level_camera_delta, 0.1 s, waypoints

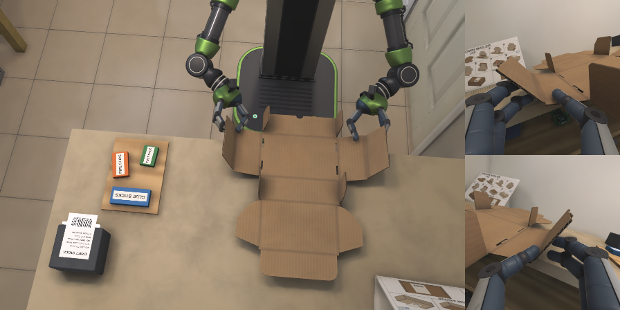R -15 1163 547, 18 -6 -98, -92 -36 -15, 13, tips 0 -13 139, 12 21 144, -12 14 142. L 361 1163 521, -31 -6 -95, -90 36 27, 36, tips 0 24 146, 12 -39 147, -12 -20 147. Base. Camera 1193, -2 93 37, 100 2 0

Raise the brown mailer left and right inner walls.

R509495499497492531487t500512497i500482496m500490498 L492496501493508469470t500482492i500524495m500511495 B500500500
